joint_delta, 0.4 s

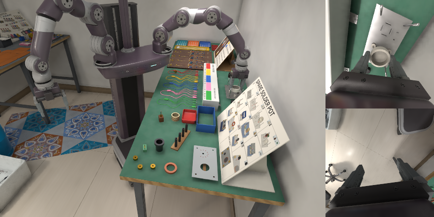R joints 60 13 38 96 0 33 -60, 239 -499 940, 0 0 -100, 0 100 0, 94. L joints 41 50 21 68 0 41 -72, 427 510 861, -1 0 -100, 51 86 0, 56. Torso joints 722. Base. Camera 1131 -452 1482, -70 42 -58, 51 86 0

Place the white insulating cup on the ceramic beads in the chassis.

L500518503491500488500498 B500500500
